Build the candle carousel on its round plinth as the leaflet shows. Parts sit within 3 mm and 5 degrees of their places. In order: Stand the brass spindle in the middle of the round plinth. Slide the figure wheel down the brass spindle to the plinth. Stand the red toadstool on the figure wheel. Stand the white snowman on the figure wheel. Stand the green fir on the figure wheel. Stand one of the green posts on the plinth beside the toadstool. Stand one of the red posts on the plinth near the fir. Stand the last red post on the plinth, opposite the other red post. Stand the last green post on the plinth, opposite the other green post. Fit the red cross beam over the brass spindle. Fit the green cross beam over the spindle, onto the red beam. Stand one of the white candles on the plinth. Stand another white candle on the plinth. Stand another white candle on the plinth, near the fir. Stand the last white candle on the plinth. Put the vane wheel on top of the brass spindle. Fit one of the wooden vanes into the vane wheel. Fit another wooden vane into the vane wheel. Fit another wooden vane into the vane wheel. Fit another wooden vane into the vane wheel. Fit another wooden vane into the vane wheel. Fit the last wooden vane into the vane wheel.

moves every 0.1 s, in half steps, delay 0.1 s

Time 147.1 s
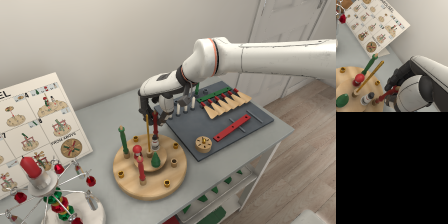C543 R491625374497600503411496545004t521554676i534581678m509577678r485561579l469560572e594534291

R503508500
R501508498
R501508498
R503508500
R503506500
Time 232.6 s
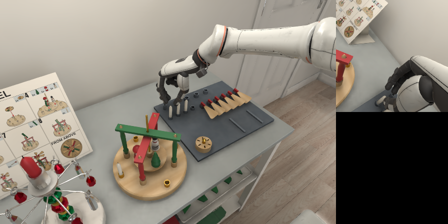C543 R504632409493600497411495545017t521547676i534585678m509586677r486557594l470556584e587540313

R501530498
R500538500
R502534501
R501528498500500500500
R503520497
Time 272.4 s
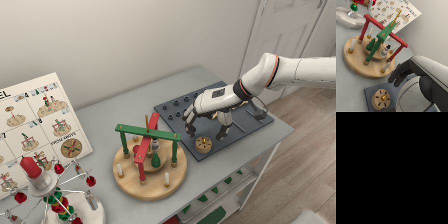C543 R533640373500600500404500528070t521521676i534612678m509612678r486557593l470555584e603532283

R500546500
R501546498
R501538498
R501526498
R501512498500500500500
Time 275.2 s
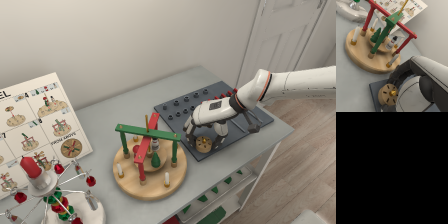C543 R533649373500600500404500528051t521529676i534601678m509601678r486558582l469558574e602533287

R494420498r499502498
R490402497
R484400494
R474400494r500502499
R468404492
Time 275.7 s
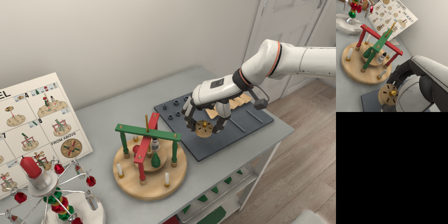C543 R529624372500600501404500528051t521529677i534601678m509601678r486560580l469559573e606532278

R461406488
R453408487
R447414485500502500500
R440418484
R434428482
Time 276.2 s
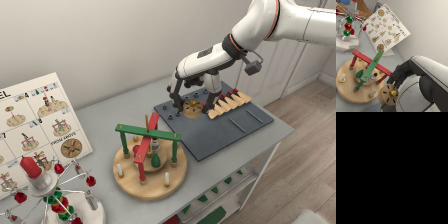C543 R515600368501600501404500529051t521529677i534601678m509601678r486561580l469559572e606532278

R429434480
R424446479
R423462477
R433484481
R458508488500502503500
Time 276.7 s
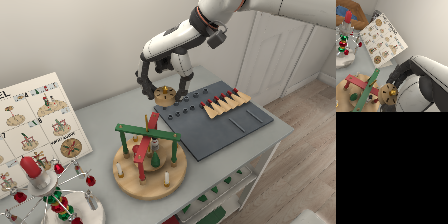C543 R494588362501600500404501529051t521529677i534601678m509601678r486561580l469559572e600533285

R483518496
R497510497
hold
hold
hold
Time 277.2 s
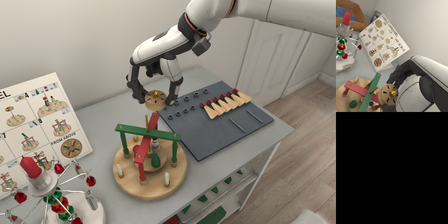C543 R492590362500600500404500530051t521529677i534601678m509601678r486561580l469559572e599533285

hold
R495500491
R485502480
R479504472
R477506471
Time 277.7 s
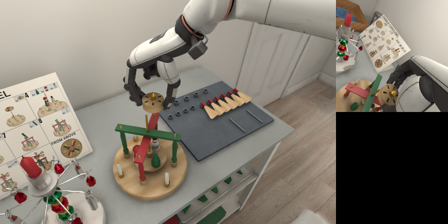C543 R489591358500600500404500530051t521529677i534601678m509601678r486561580l469559572e599533285

R481506476
R489506485
R496502492
hold
R503498500
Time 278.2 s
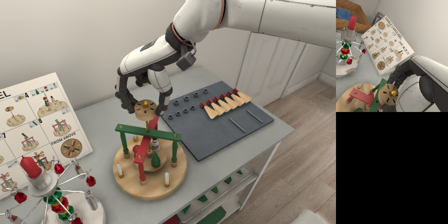C543 R485592354500600501404500530051t521529677i534601678m509601678r486561580l469559572e599533285

hold
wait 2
R503500500
R503504500
R503508500
R503508500
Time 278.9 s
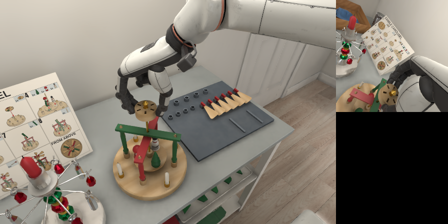C543 R485594355500600500404500530051t521529677i534601678m509601678r486561580l469559572e599533285

R503506500
R503506500
R503506500
R502506501
R502508501
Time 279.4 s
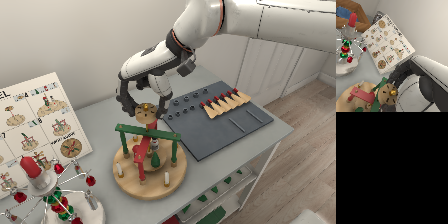C543 R485596355500600500404500530051t521529677i534601678m509601678r486561580l469559572e599533285

R503510500
R503510500
R503508500
R503506500
hold
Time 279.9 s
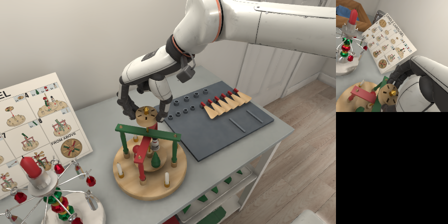C543 R485599355500600500404500530051t521529677i534601678m509601678r486561580l469559572e599533285

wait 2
Rt500505500i499497500m500498500
Rt500501500i500499500m500499500
Rt500499500i500501500m500501500
Rt500499500i500502500m500502500
Rt500498500i500503500m500503500
Rt500497500i500503500m500503500
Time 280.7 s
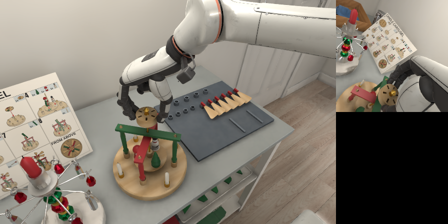C543 R485599355500600500404500530054t521527677i534603678m509603678r486561580l469559572e599533285

Rt500494500i500507500m500507500r500499502l500499502
Rt500496500r500497508l501497507
Rr500498506l500499506
Rr500496506l501499504
Rr500497505l501498504
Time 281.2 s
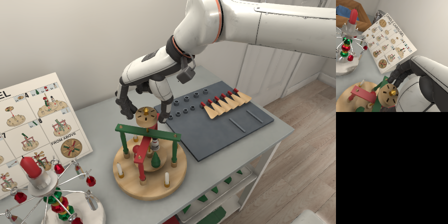C543 R485599355500600500404500530066t521522677i534610678m509610678r486559586l469557578e599533285

Rr500497505l501498504
Rr500500503l501498504
Rr500501502l501500503
Rr500501502
Rr500501502
hold
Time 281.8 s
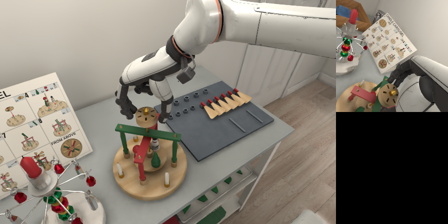C543 R485599355500600500404500530067t521522677i534610678m509610678r486557593l470555584e599533285

R501488498
R503464500
R503448500
R503446500
R503460500
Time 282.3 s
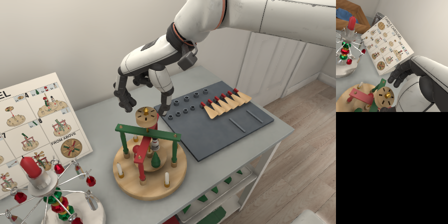C543 R485590355500600501405500530067t521522677i534610678m509610678r486557593l470555584e599533285

R503478500
hold
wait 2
Rt500497500i498505501m500496498
Rt500486502i495517502m499476485
Rt501473501i493524501m499456458
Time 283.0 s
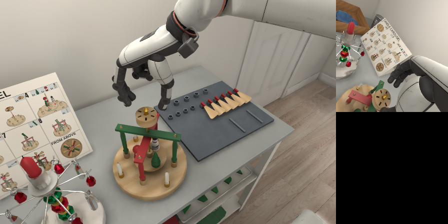C543 R485587355500600500404500530068t521521677i533613679m509607677r486557593l470555584e599533285

Rt501469499i493530498m500459444
Rt501476496i492518497m501480451
Rt500487497i494512497m501494469
hold
Rm501499493
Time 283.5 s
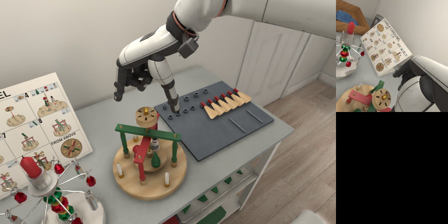C543 R485587355500600500404500530098t522484675i522645677m508562610r486557593l470555584e599533285

hold
hold
R511484509500506500500t500503501i500490502
R522470521500514500500t500509502i500485502
R537470534500524500500t500511501i500483501
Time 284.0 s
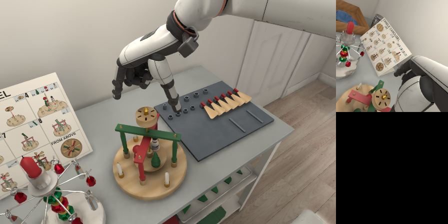C543 R487585356500600501406500533096t521485676i521643677m509562606r486557593l470555584e600533285

R548480545500532500500t500512501i500488500
R553492552500534500500t500511500i500489500
R552496551500534500500t500511500i500487500
R553500549501536498500t500511500i500488500
R554504550501536498500t500510499i500488495
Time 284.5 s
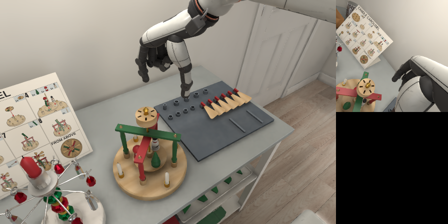C543 R499581369499600500420500560065t522504677i521620678m509562606r486557593l470555584e603532282

R553506552501536498500t500510500i500488487
R555508553501536498500t500511500i502488480
R555512553501536498500t500510497i502489484
R553512552501536498500t500511489i502490491
R553514552501536498500t501511482i501490498
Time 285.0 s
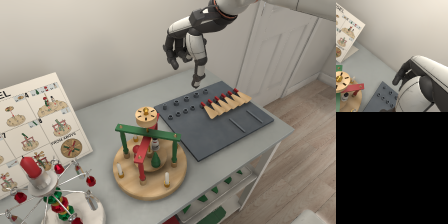C543 R514584383499600499445500583039t522521675i523600657m509562606r486557594l470555584e604532281

R553516552503536497500t501509482i501489499
R553518552503536497500t501507488i501490500
R553518552501536498500t501510495i500495500
R553518552500536497500t501510498i500496500
R555520553500536497500i500498500
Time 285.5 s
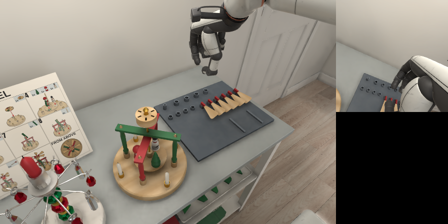C543 R528588398499600500476500597017t523536655i525587657m509562605r486557594l470555584e602532284

R553522552501536498500t501506500
R552524551501536498500t500502500
R553526552501536498500t501503499i501494498m500500498r500500499l500501499
R553528552503536497500t500501500i500499500m499500500r499500500l500501500
R553528552503536497500t500505500
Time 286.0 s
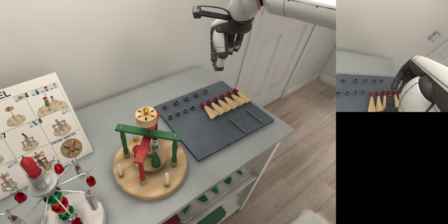C543 R543595412499600499511501599007t524544654i526583656m509562604r486557593l470555584e598533291

R552530551501536498500t500503500i500500499
R552532551500536497500t501508497i501494497m500500496r500501497l500500497
R553536552500536497500t500501500i500501500m500500501r501500500l500499500
R555538553501536498500t500501501m500500501
R553542552501536498500l501500502
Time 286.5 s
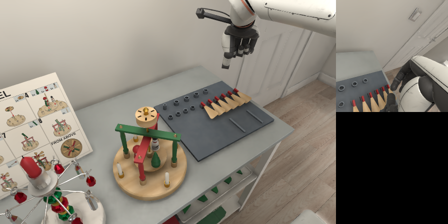C543 R557604426499600499543501590001t525550653i526582655m509562604r486557592l469555583e593536303

R552546551501536498500
R552550551501536498500
R552554551501536498500
R552562551501536498500
R550572547501532498500
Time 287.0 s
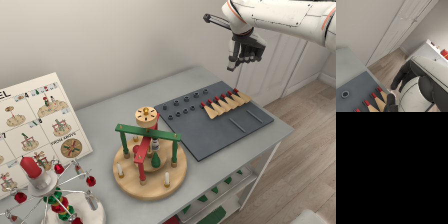C543 R571617441499600500572501570002t525549655i526584656m509562605r486557593l470556585e589543320

R544578541501528498500
R536584532501524498500
R525588523501518498500
R512570510
R504550501501502498500
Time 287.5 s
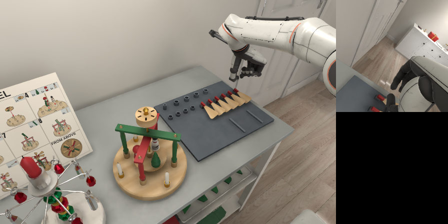C543 R581640451499600500585501552002t525549655i526584656m509562605r486557593l470556585e587552334

R500522497
hold
hold
hold
hold
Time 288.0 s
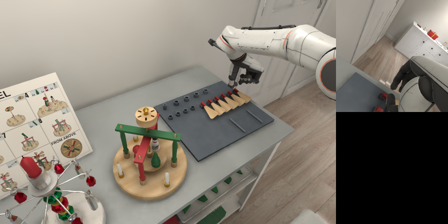C543 R581645451500600500585500552002t525549655i526584656m509562605r486557593l470556585e586553334

hold
R500498497
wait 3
R501514498
R503530497
R503532497
R501524498
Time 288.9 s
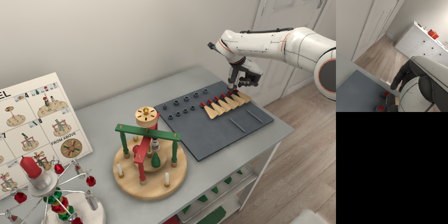C543 R581650450500600500585500552002t525549655i526584656m509562605r486557593l470556585e586554335

R501512498
hold
hold
hold
Rt500504500i500498501
Rt500506500i500496501
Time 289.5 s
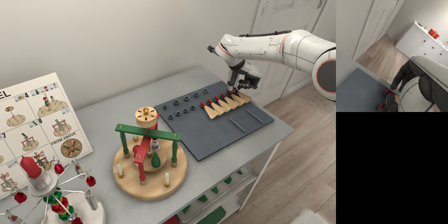C543 R581652450500600500585500552002t525550655i526584656m509562605r486557593l470556585e586554336

Ri500495500
Rt500504500i501494500
Rt499498500i501494500r499500501
Rt500498500i501495500
Rt500501498i500498498r499500500
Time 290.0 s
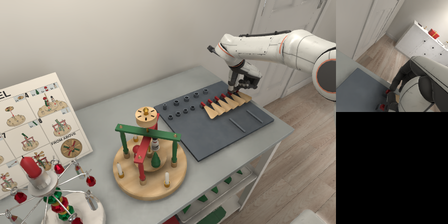C543 R581652450500600500585500552000t524553655i527577658m509562605r486557594l470556585e586554336

Rt501505498i500498498m500500497r500500497l500500498
Ri500499498m500500496r500500496l500500496
Rt500506498i500497498m500500495r500500496
Rt501506498i501496498m500500495r500500496l501501496
Ri501495498m500500496r500501496l501501497
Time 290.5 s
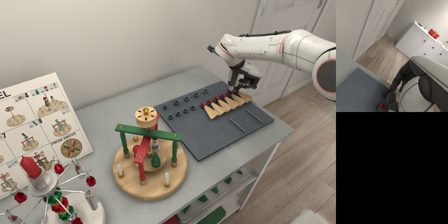C543 R581652450500600500585500552000t524554655i526578657m509562600r486557589l470556581e586554336

Rt501507497i501494497m500500496r500501496l501501497
Rm500500496r500501497l500501497
Rt501508496i501493496m500500496r500501497l500501497
hold
Rt502509496i502492496m500501497r500501497l500501497
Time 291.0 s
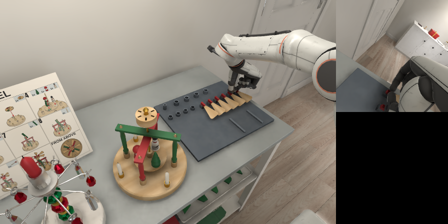C543 R581652450500600500585500552000t524554655i526578657m509562594r486558584l469558576e586554336

hold
Rt502510495m500501497r500501497l500501497
hold
R500496500i500491495m500501498r499502498
R501482498
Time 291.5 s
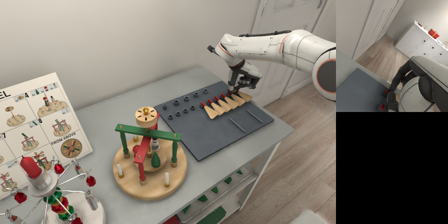C543 R581652450500600500585500552000t525554655i527578657m509563590r486559580l469559573e586554336

R500466497
R498446496
R496432492
R488418483500498500500
R476410472502496501500
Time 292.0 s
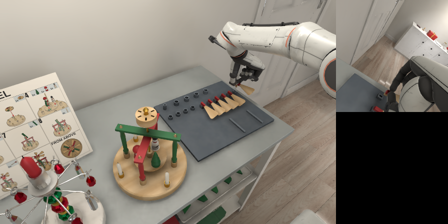C543 R580637449500600501585500552000t525554655i526578657m509564590r485560580l469559572e587550331

R465412461502494501500
R458418450500492503500
R454426443500492503500
R451434441500492503500
R444442436502490504500
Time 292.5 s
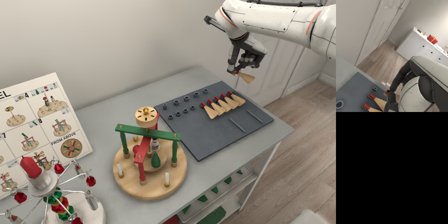C543 R568615436498600503581500558000t525554655i526578657m509564590r485560580l469559572e588541316

R443446431502490504500
R441450430500490503500
R440456429500490503500
R438460428502490504500
R439462426501490506500
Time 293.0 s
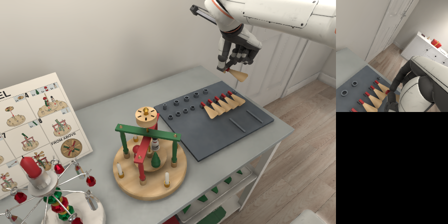C543 R551602417495600506575500566000t525554655i526578657m509564590r485560580l469559572e590536302

R438464425499490504500
R436468426499488504500
R436472426501488506500
R438474425501490506500
R436474423501490506500
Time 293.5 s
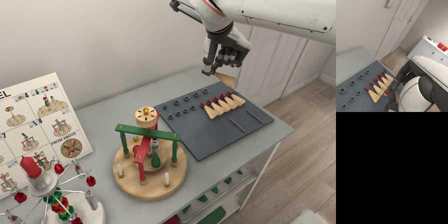C543 R533594397490599507568501573000t525554655i526578657m509564590r485560580l469559572e594534291

R433478424499488504500
R435482425499488504500
R435484425501488506500
R435486425501488506500
R432488422498488506500
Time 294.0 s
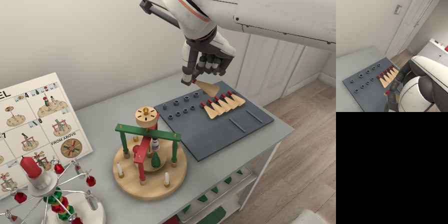C543 R514588376486599508560502580000t525554655i526578657m509564590r485560580l469559572e595533286

R433492424498488506500
R435498425501488506500
R436504426501490506500
R440510429498490506500
R454520446499490504500
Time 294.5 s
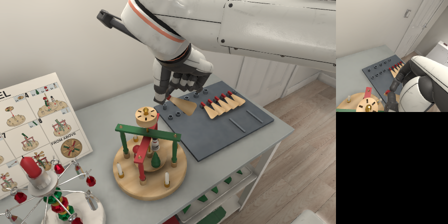C543 R498588357482598508553503585000t525554655i526578657m509564590r485560580l469559572e593533285

R472524469499494504500
R489516488
R500506497
R503500500
hold
